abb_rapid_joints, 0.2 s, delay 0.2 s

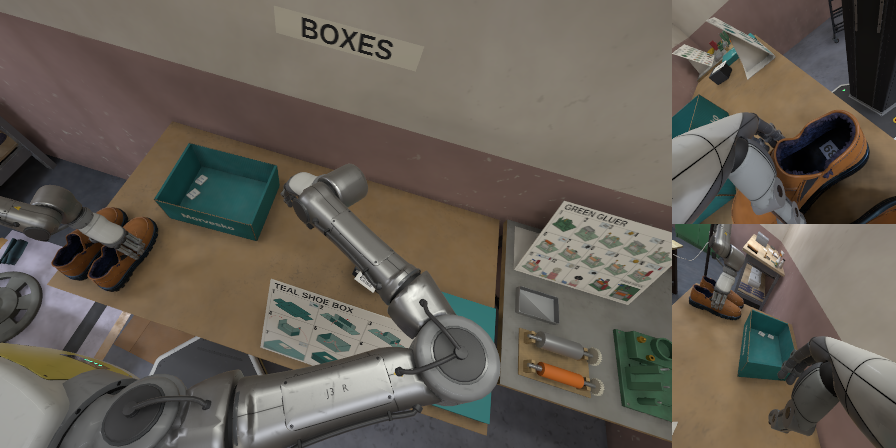R joints 65 84 -69 122 97 -43 -10, 557 -294 358, 0 0 -100, 50 87 0, 46, tips 13 19 134, 25 82 136, 6 82 136, -12 82 131. L joints 60 70 -110 121 70 -22 -29, 403 271 81, 1 17 -98, 5 98 17, 101, tips 9 8 133, 25 -109 135, 7 -110 135, -11 -110 131. Torso joints 868. Base. Camera 178 -417 1062, 46 3 -89, 23 -97 9
T_ROB_R: MoveAbsJ [65.2,84.0,-69.2,122.4,97.1,-43.5,-10.2], vmax, fine, tool0;
T_ROB_R: g_MoveTo 46.1;
T_ROB_R: Set_thumb [13.5,19.5,134.1];
T_ROB_R: Set_index [24.7,82.0,135.8];
T_ROB_R: Set_middle [6.2,81.6,135.6];
T_ROB_R: Set_ring [-11.5,82.3,131.2];
T_ROB_L: MoveAbsJ [60.0,70.3,-110.0,120.9,70.0,-22.1,-28.9], vmax, fine, tool0;
T_ROB_L: g_MoveTo 101.1;
T_ROB_L: Set_thumb [9.1,7.6,133.4];
T_ROB_L: Set_index [24.9,-109.4,135.2];
T_ROB_L: Set_middle [6.8,-109.9,135.1];
T_ROB_L: Set_ring [-11.3,-109.9,131.4];
Set_torso [868.1];
Set_base [0.0,0.0,0.0];

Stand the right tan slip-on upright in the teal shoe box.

T_ROB_R: MoveAbsJ [65.2,84.0,-69.2,122.4,97.1,-43.5,-10.3], vmax, fine, tool0;
T_ROB_R: Set_thumb [13.3,19.4,134.2];
T_ROB_R: Set_middle [6.2,81.7,135.8];
T_ROB_R: Set_ring [-11.5,81.6,131.2];
T_ROB_L: MoveAbsJ [59.0,69.7,-109.9,120.0,68.9,-21.6,-28.6], vmax, fine, tool0;
T_ROB_L: g_MoveTo 98.4;
T_ROB_L: Set_thumb [9.1,4.6,133.4];
T_ROB_L: Set_index [24.9,-107.5,135.2];
T_ROB_L: Set_middle [6.8,-107.9,135.1];
T_ROB_L: Set_ring [-11.3,-107.9,131.4];
Set_base [0.1,-0.1,0.0];
